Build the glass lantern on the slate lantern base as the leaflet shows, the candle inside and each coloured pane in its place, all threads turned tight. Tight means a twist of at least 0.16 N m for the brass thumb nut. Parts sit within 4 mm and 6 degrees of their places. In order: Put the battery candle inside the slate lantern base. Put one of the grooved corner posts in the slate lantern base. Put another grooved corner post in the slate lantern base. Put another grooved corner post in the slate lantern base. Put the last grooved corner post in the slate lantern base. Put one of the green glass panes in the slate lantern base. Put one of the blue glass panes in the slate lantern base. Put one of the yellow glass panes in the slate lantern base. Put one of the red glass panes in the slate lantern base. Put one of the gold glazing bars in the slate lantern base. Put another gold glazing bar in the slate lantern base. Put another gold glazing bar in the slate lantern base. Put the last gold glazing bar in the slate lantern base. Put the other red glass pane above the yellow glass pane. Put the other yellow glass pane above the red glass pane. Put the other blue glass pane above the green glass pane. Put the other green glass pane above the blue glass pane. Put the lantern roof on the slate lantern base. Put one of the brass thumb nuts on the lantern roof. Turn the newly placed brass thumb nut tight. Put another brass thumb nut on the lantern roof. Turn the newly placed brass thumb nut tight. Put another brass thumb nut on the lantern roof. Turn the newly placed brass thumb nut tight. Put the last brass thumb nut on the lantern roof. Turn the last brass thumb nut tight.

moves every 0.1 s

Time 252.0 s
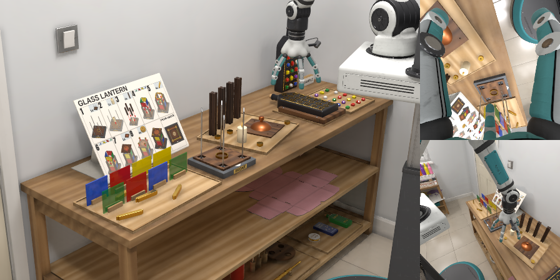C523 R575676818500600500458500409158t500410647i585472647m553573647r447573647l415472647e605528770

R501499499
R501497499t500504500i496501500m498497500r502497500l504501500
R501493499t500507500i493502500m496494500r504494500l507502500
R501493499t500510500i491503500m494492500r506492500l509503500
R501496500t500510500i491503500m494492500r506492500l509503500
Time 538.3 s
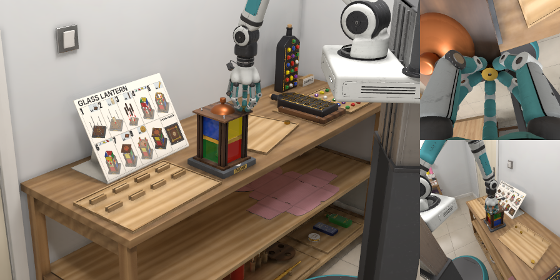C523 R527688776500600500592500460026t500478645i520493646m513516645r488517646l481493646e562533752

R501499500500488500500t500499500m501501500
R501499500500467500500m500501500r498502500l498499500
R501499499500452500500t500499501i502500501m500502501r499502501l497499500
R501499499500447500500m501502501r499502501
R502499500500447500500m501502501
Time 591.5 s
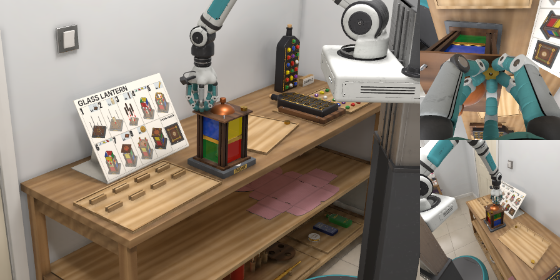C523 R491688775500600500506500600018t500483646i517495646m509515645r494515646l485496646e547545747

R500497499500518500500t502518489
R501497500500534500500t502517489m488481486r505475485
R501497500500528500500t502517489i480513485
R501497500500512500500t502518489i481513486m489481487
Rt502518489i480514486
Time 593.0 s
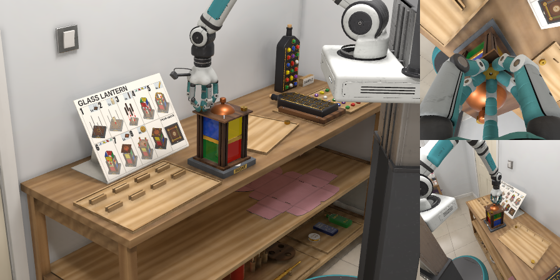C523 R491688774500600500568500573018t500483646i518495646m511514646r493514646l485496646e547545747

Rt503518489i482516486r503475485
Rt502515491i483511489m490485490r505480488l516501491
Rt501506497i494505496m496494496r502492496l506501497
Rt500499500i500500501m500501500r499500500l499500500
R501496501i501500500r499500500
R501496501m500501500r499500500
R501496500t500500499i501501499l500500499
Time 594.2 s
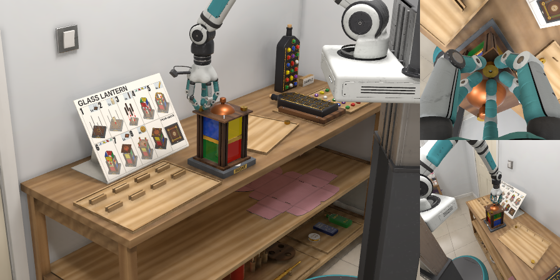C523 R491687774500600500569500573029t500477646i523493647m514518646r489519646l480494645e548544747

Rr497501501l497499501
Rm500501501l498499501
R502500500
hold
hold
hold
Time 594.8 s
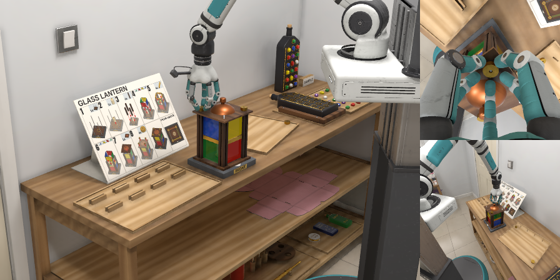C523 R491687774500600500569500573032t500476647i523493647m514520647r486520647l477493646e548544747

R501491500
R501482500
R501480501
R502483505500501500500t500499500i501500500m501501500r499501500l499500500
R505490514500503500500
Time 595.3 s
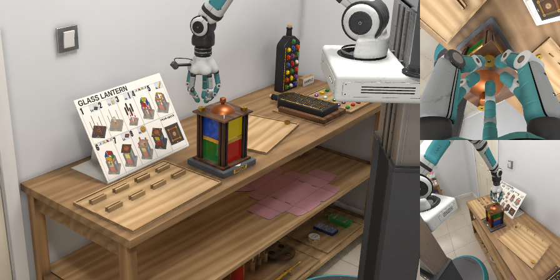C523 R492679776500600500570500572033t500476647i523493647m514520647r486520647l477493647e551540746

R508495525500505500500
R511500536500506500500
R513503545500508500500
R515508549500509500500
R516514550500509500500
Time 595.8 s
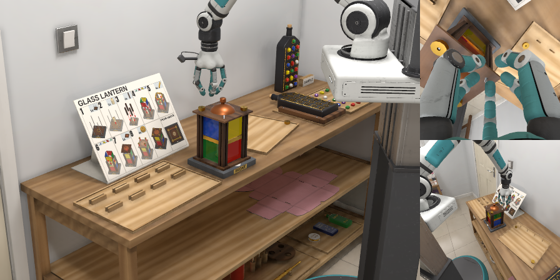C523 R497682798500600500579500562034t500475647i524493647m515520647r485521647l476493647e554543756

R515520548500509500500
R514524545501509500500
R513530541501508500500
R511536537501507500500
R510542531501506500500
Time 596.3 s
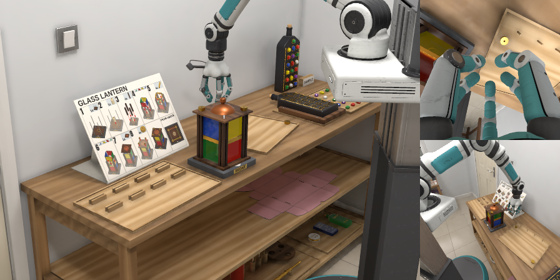C523 R503698821500600500587500549034t500475647i524493647m515520647r485521647l476493647e553559771

R508545526501505501500
R506548519501503501500
R505549513501502500500
R503545507
R502537503501501501500
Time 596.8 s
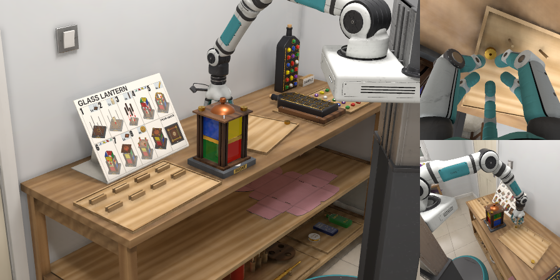C523 R506722830501600500590500545034t500475647i524493647m515520647r485521647l476493647e552583780

R501526501
R501516500
R500507499
hold
hold
hold
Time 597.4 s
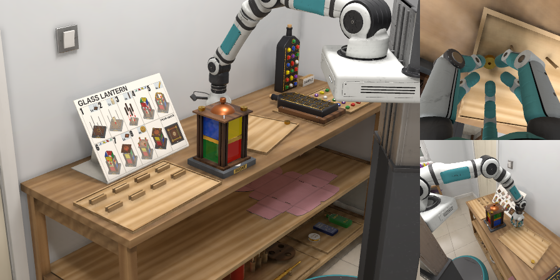C523 R506730830500600500590500544034t500475647i524493647m515520647r485521647l476493647e551590781

hold
hold
R500498499
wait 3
R501507499
R502515498t500502500i498500500m499498500r501498500l502500500
R502517498t500505500i495501500m497495500r503496500l505501500
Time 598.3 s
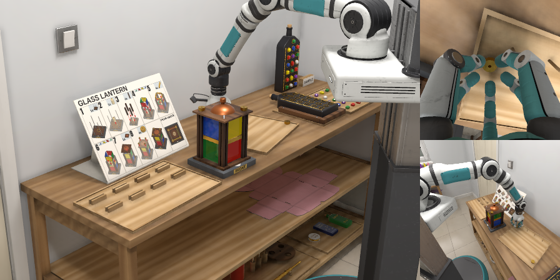C523 R506734830500600500590500544034t500476647i524493647m515520647r485520647l476493647e551593781

R501513499500500500500t500505500
R501507499t500505500i495502500m496495500r503496500l505502500
Rt500505500i495502500m497496500r503496500l505502500
Rt500501499i498501499m498498498r501499499l501501499
Rt500503498i495502497m496494496r503496497l505502497
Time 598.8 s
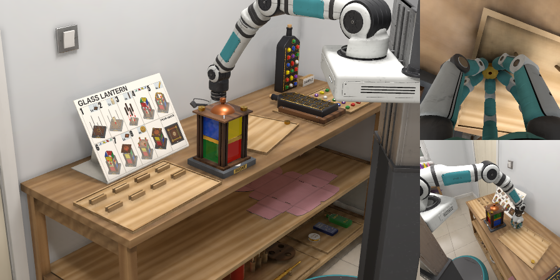C523 R506737830500600500590500544022t500482647i518494647m511516648r489515647l482494647e551597781

Rt500507496i490503494m493490493r505492495l510503494
Rt500508496i489503494m493489494r506491495l512503494
Rm493490494r506492495
Rr506493495
R500497499t500505498i494501497m495494497r503497498l507503497
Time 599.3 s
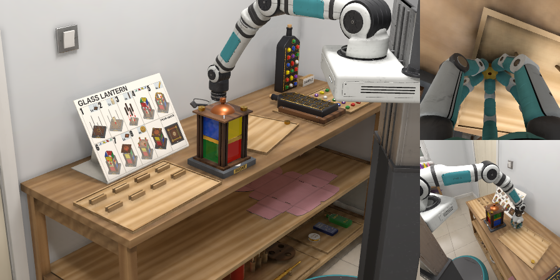C523 R506738830500600500590500544019t500482646i517495646m511514646r490514645l483494646e551597781

R500489499
R501478499500499500500m495494496l507503496
R501465498500493500500
R501456496500485500500
R501454493500474500500t500505497i493501496m495493495r504495497
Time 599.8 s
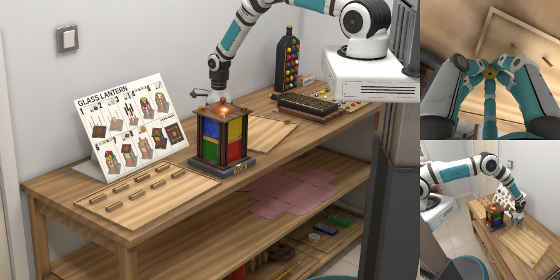C523 R506724829500600500584500554020t500482646i517495646m511514646r490514646l483494646e551584780

R501457490500464500500t500506497i492501496m494492495l508503496
R501462488500459499500t500507496i491502495r505494496l510503494
R501466489500458499500i490502495m493491494r505493495l511503494
R502470489499458500500
R502473489499458500500r505493496
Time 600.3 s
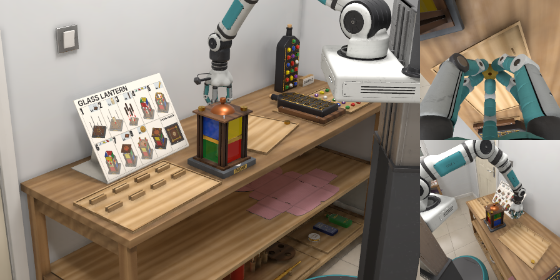C523 R506705824500600500526500597019t500483646i517495646m511514646r490514645l483494646e554565775

R501475488500458499500t500507496
R501476488500457499500
R501477488499457500500
R502478489499458500500
R502479489500458500500
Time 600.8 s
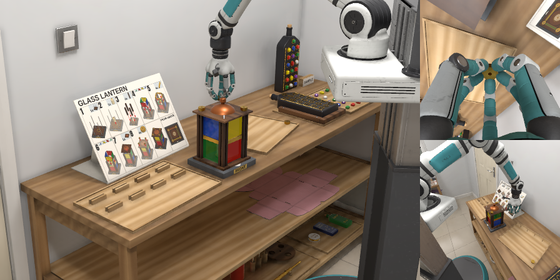C523 R507692818500600500449500586019t500483646i517495646m511514646r490514645l483494646e556554770

R501480489500458500500
R501481489500458500500
R501482489500458500500
R502483488500458500500
R502483488500458500500
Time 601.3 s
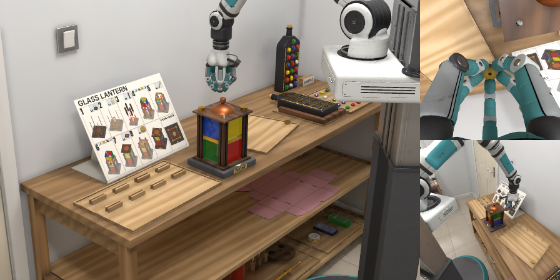C523 R507683812500600500403500524019t500483646i517495646m511514646r490514645l483494646e558546765

R501484489500458499500
R501485489500458499500
R501486488500458500500
R502486488500458500500
R502487489499458500500
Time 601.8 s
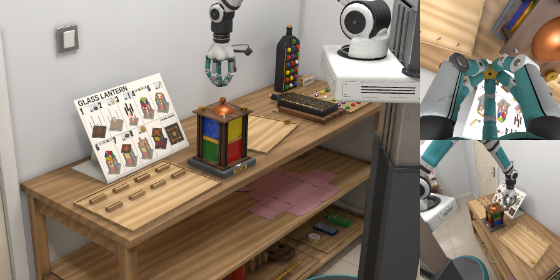C523 R507675806500600501415500448019t500483646i517495646m511514646r490514645l483494646e561539760

R502488489499458500500
R501490489500457500500
R501491489500457500500i490501495r505494496l510505494
R501492489500458500500
R501493489500458500500
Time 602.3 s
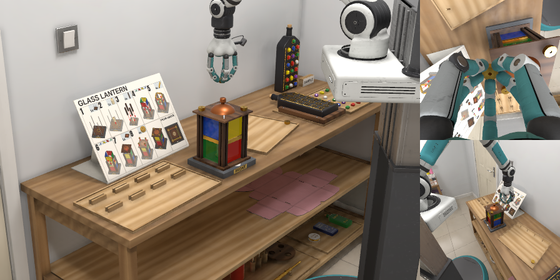C523 R508670801500600500478500403019t500483646i517494646m511514646r490514645l483495646e563535756

R502497489500458500500
R502499489500458500500
R502505489500458500500
R502512489500461500500l511503494
R501519492500471500500
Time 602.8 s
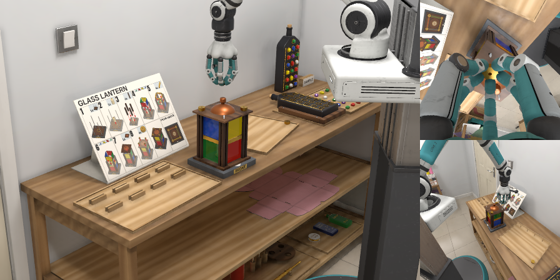C523 R508672795500600500552500415019t500483646i517494646m511514646r490514645l483495646e562534753

R501523496500483500500
R502521498500493500500
R501515500500498501500
R501508500
hold
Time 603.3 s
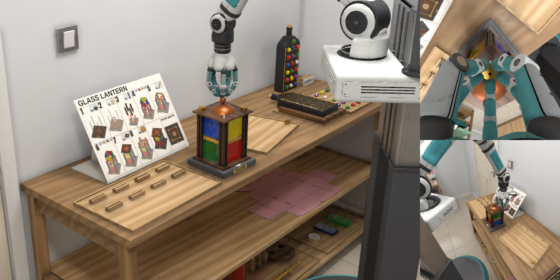C523 R508682794500600500565500424019t500483646i517494646m511514646r490514645l483494646e558539756

hold
hold
hold
R501501500
R501502500
R501504499
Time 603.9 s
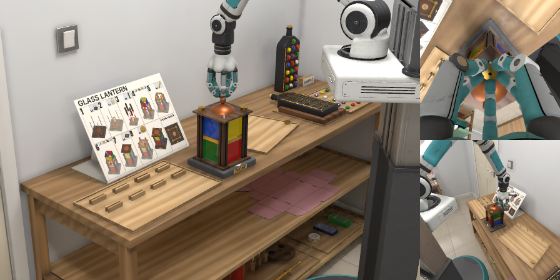C523 R508683794500600500565500424019t500483646i517494646m511514646r490514645l483494646e558539756

R501504499
R501505500
R501505500
R501505500
R501504499
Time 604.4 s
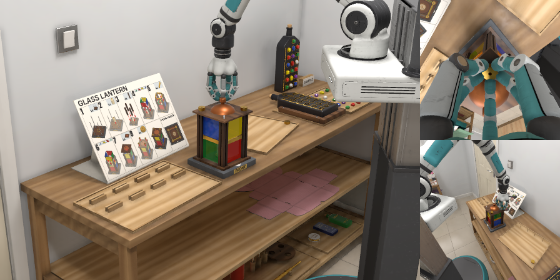C523 R508686794500600500565500424019t500483646i517494646m511514646r490514645l483494646e557541757

R501504499m492491494r504494497l511503494
hold
R501500500
hold
hold
R501500500500522500500
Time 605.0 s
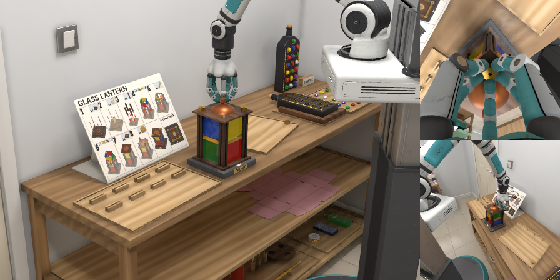C523 R508687794500600500565500424019t500483645i517494646m511514646r490514646l483494645e556542758

R501500500500544500500
R501500500500552500500
R501500499500553500500
R501500499500553500500
R501500500500553500500
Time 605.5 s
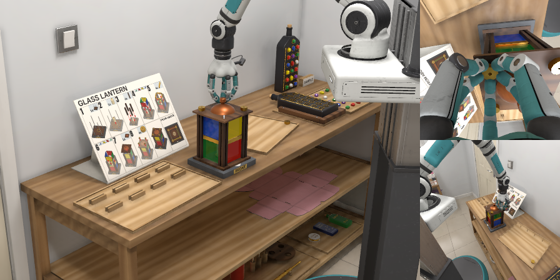C523 R508687794500600500470500405019t500483646i517494646m511514646r490514645l483494645e556542758

R501500500500553500500
R501500500500554500500
R501500500500554500500
R501500500500553500500
R501500499500553500500
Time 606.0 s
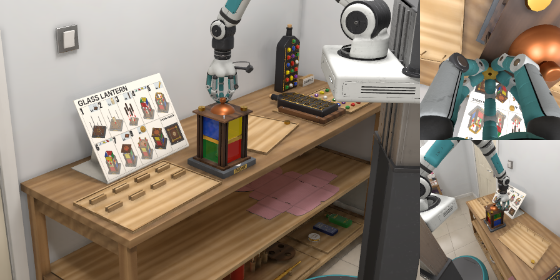C523 R508687794500600500404500473019t500483646i517494646m511514646r490514645l483494645e556542758

R501500499500553500500
R501500500500553500500
R501500500500553500500
R501500500500553500500
R501500500500553500500
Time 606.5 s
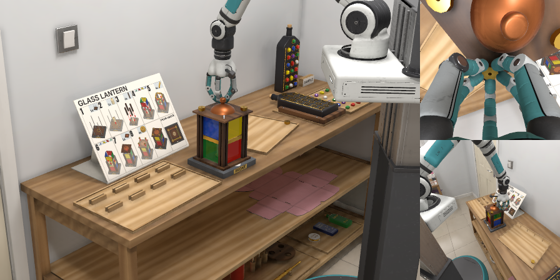C523 R508687794500600500425500566019t500483646i517494646m511514646r490514645l483494645e556542758

R501500499500553500500
R501500499500554500500
R501500500500554500500
R501500500500553500500
R501500500500553500500
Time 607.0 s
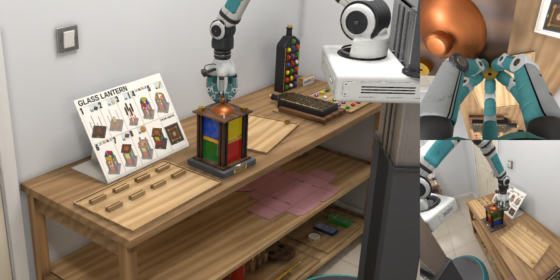C523 R508687794501600500515500599019t500483646i517494646m511514646r490514646l483494645e556542758

R501500500500553500500
R501499499500553500500
R501499499500553500500
R501500500501553500500t500508496i491503495r503493497
R501500500501553500500
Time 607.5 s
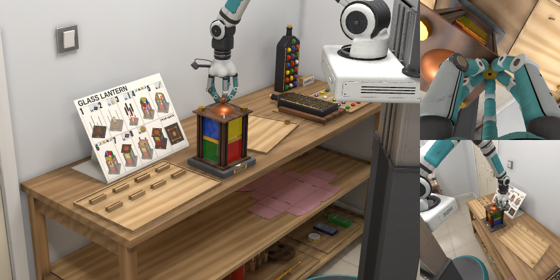C523 R508687794500600500591500541019t500483645i517494645m511514646r490514646l483494646e556542758

R501499499500553500500t500507497i492502496m492492495r503494497l510503495
R501500500500554500500t500503499i496501499m497496498r502497499l505501498
R501500500500553500500t500499500i500499500m500499500r501500500l499500500
R501500499500539500500m501500500r500501500
R501500500500518500500t500499500i501499500m500501500
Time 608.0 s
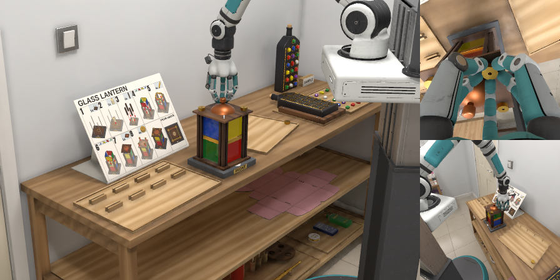C523 R508687794500600499591500459022t500481646i518493646m512515647r490515646l481494646e556542758

Rm500501499r499501499l499499499
Rt500498499i502500499m500502499r498502499l498499499
Rt500497499i503499499m501503499r497503499l497499500
Rr498502500
Rt500498501i502499501m502502501
Rt500498501i502500501m501502501r499501501
